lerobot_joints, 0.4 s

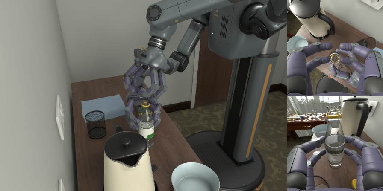R joints 28 -3 -41 86 67 -54 40, 627 313 116, 9 95 -30, 100 -9 0, 51, tips 22 -35 175, 22 35 176, -22 36 176, -22 -37 176. L joints -28 132 24 106 -88 58 -17, 653 333 244, 43 25 -87, 50 -87 0, 17, tips 22 20 154, 22 -17 153, -22 -23 155, -22 24 155. Torso joints 619. Camera 831 1007 640, -24 -84 -49, -96 29 -3
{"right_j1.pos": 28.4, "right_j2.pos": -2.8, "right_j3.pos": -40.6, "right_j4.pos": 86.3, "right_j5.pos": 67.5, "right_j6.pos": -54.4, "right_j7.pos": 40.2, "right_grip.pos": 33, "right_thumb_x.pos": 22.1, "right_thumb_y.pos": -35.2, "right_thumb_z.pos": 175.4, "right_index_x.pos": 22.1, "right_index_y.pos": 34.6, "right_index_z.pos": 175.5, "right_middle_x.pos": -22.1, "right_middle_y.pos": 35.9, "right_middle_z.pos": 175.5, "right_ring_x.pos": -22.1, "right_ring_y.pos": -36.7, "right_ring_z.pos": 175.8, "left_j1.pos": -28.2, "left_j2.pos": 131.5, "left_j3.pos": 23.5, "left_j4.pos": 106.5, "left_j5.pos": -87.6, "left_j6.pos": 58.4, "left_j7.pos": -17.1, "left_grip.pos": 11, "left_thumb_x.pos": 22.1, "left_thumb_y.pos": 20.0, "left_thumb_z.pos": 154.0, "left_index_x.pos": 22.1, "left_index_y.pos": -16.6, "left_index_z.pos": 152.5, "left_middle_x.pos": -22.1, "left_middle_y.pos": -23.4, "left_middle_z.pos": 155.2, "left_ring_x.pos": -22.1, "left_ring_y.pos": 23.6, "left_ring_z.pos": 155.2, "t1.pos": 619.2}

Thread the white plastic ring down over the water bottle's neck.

{"right_j1.pos": 28.5, "right_j2.pos": -2.9, "right_j3.pos": -40.6, "right_j4.pos": 86.2, "right_j5.pos": 67.5, "right_j6.pos": -54.4, "right_j7.pos": 40.2, "right_grip.pos": 24, "right_thumb_x.pos": 22.1, "right_thumb_y.pos": -28.3, "right_thumb_z.pos": 173.9, "right_index_x.pos": 22.1, "right_index_y.pos": 24.1, "right_index_z.pos": 172.9, "right_middle_x.pos": -22.1, "right_middle_y.pos": 24.2, "right_middle_z.pos": 172.7, "right_ring_x.pos": -22.1, "right_ring_y.pos": -25.3, "right_ring_z.pos": 173.5, "left_j1.pos": -29.0, "left_j2.pos": 131.9, "left_j3.pos": 22.9, "left_j4.pos": 108.0, "left_j5.pos": -89.1, "left_j6.pos": 57.2, "left_j7.pos": -14.7, "left_grip.pos": 11, "left_thumb_x.pos": 22.1, "left_thumb_y.pos": 19.6, "left_thumb_z.pos": 153.7, "left_index_x.pos": 22.1, "left_index_y.pos": -16.9, "left_index_z.pos": 152.6, "left_middle_x.pos": -22.1, "left_middle_y.pos": -16.7, "left_middle_z.pos": 152.6, "left_ring_x.pos": -22.1, "left_ring_y.pos": 16.8, "left_ring_z.pos": 152.4, "t1.pos": 619.2}
